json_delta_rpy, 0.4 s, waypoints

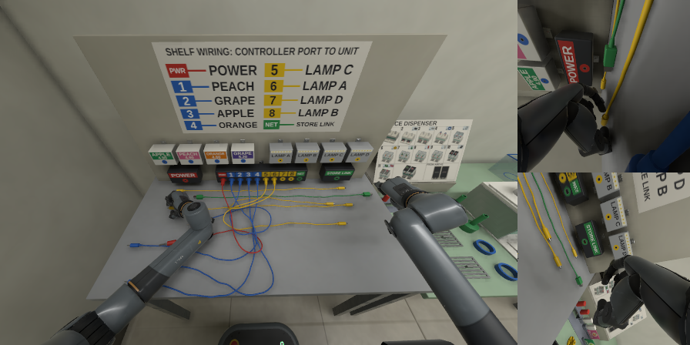R 479 -465 142, 27 -53 -81, 96 22 17, 16, tips 17 24 107, 26 68 109, 6 44 75, -13 41 67. L 553 351 7, 1 77 -64, -95 -20 -25, 15, tips 16 -25 107, 26 -68 109, 6 -44 75, -13 -40 66. Base. Camera 130 -3 617, 72 -2 -70, -3 -100 0

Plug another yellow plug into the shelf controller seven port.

{"right": {"position": {"x": 1.4, "y": 0.8, "z": -0.4}, "rotation": {"roll": 0.0, "pitch": 0.1, "yaw": 0.0}, "grip": 0.17, "thumb": {"thumb_x": -0.4, "thumb_y": -0.9, "thumb_z": 0.4}, "index": {"index_x": 0.1, "index_y": 0.0, "index_z": 0.0}, "middle": {"middle_x": 0.0, "middle_y": 0.0, "middle_z": 0.1}, "ring": {"ring_x": 0.0, "ring_y": 0.0, "ring_z": 0.1}}, "left": {"position": {"x": 0.6, "y": 0.9, "z": -6.5}, "rotation": {"roll": -1.0, "pitch": -0.1, "yaw": 0.0}, "grip": 0.06, "thumb": {"thumb_x": 1.9, "thumb_y": -4.1, "thumb_z": 0.5}, "index": {"index_x": -1.3, "index_y": 8.5, "index_z": 0.0}, "middle": {"middle_x": 0.0, "middle_y": 0.0, "middle_z": 0.1}, "ring": {"ring_x": -0.1, "ring_y": 0.2, "ring_z": -0.5}}, "base": {"forward": -0.2, "left": 0.0, "turn_left": 0.0}}
